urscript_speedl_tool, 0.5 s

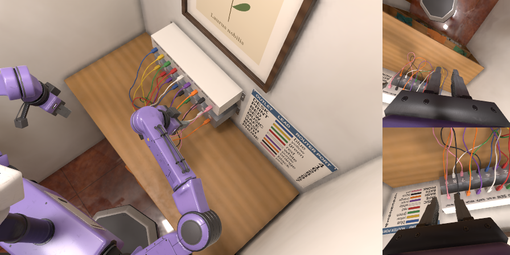R -26 905 430, 48 79 39, -63 0 77, 38. L -406 798 411, 9 99 14, -84 0 54, 27. Base. Camera 1220, 1 91 40, 100 -1 0

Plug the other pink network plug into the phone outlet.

speedl(in_tool([0.103, -0.010, -0.087, 0.00, 0.16, -0.01]), a=5) # right
rq_move(151) # right
speedl(in_tool([0.000, 0.000, 0.000, 0.00, 0.00, 0.00]), a=5) # left
rq_move(182) # left
set_base([0.000, 0.000, 0.000])
